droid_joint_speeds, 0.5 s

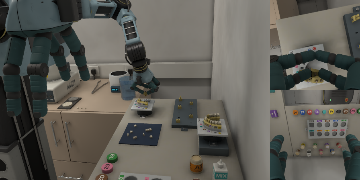R joints 20 107 -2 124 -66 96 122, 341 -359 375, 0 0 -100, 0 100 0, 112, tips 19 -66 131, 19 66 131, -19 66 131, -19 -66 131. L joints 87 68 -125 128 -130 81 61, 337 328 88, 9 37 -93, 98 -20 1, 0, tips 19 7 108, 19 -6 107, -19 -13 108, -19 13 109. Torso joints 832. Base. Camera 541 -655 489, -24 90 -36, 97 23 -8

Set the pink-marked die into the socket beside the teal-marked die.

[0.00, 0.00, 0.00, 0.00, 0.00, 0.00, 0.00, 0.00, 0.000, 0.000, 0.000, 0.000, 0.000, 0.000, 0.000, 0.000, 0.000, 0.000, 0.000, 0.000, -0.19, 0.01, 0.04, -0.02, -0.15, -0.04, 0.04, 1.00, 0.000, 0.001, 0.001, 0.000, 0.000, -0.001, 0.000, -0.001, 0.000, 0.000, 0.002, 0.002, 0.000, 0.000, 0.000, 0.000]
